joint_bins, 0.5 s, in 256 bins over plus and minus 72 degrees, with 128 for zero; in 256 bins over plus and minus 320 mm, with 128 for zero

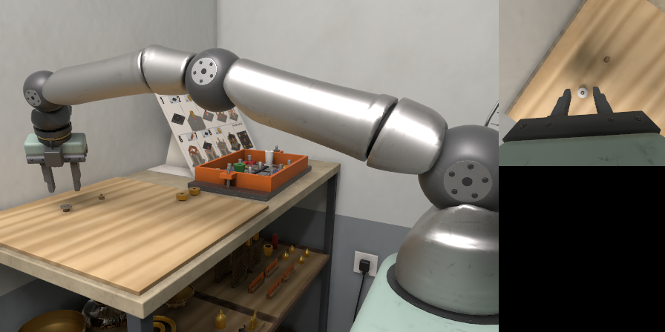R joints 1 69 20 33 -36 70 -117, 815 -1 69, 22 -25 -94, -75 -66 0, 42. Torso joints 476. Base. Camera 52 559 328, 46 -86 -24, -88 -47 1

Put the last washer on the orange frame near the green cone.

128 132 127 131 127 122 130 5 128 128 128 128
